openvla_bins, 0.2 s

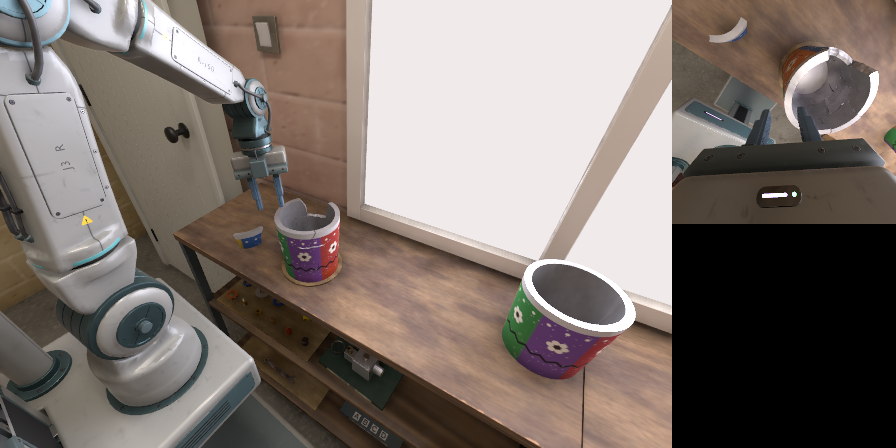R -152 -50 694, 11 86 50, 98 -16 6, 38. Camera 579, -2 -80 -60

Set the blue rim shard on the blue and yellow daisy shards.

113 115 134 135 164 153 87
